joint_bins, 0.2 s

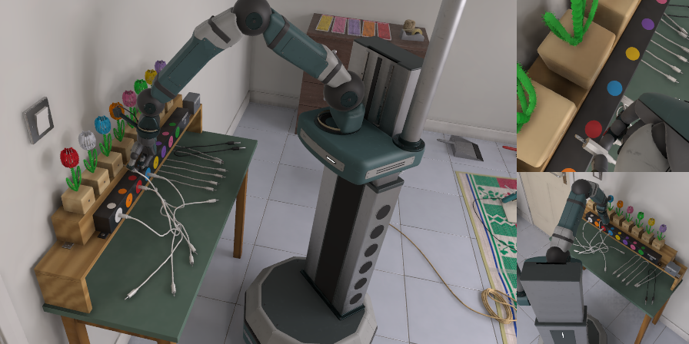R joints 23 47 91 32 122, 624 -215 236, 60 30 -74, -56 -50 -66, 0, tips 17 35 106, 19 55 107, 7 45 63. Torso joints 730. Base. Camera 877 855 1040, -44 -68 -59, -86 50 7

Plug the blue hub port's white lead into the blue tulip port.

128 128 128 126 128 0 128 128 128 128 128 128 128 128 128 128 128 128 128
